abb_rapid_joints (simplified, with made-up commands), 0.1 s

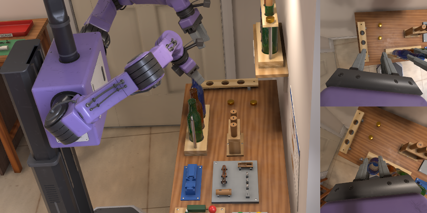R joints 120 -3 71 95 75 65 50, 445 165 194, 39 25 -89, 54 -84 0, 28. L joints -35 94 -129 124 66 92 -8, 471 330 250, 40 -13 -91, -31 -95 0, 44. Torso joints 692. Base. Camera 552 -1442 1288, -13 79 -60, 99 6 -13
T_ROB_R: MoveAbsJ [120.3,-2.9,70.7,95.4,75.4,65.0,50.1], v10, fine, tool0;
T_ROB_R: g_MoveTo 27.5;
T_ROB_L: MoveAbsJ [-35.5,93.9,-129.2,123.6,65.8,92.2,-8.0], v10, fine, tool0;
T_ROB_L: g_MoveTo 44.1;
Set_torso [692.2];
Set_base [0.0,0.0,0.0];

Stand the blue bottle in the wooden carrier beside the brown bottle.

T_ROB_R: MoveAbsJ [120.5,-2.5,70.7,96.2,75.2,65.0,50.6], v40, fine, tool0;
T_ROB_R: g_MoveTo 0.4;
